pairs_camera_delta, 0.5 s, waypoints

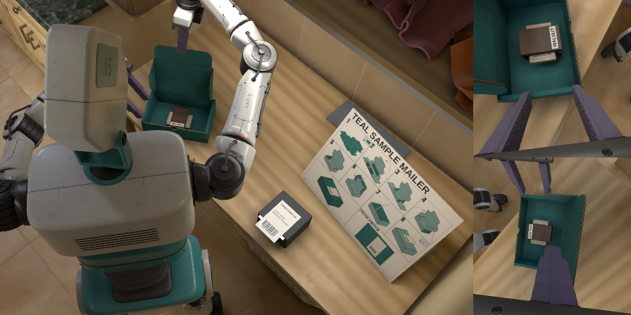R -166 -322 1500, -19 60 78, 20 -75 63, 0. L -309 -169 1630, 40 52 76, -18 85 -49, 62. Base. Camera 1430, 2 -49 -87

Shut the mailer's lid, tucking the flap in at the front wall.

R: position x=+2 y=-30 z=+23 rotation rx=+0.6 ry=-1.2 rz=-2.2 grip=+1 | L: position x=+0 y=+3 z=+5 rotation rx=+0.1 ry=+0.0 rz=-0.1 | base forward=+0 left=+0 turn_left=+0.0
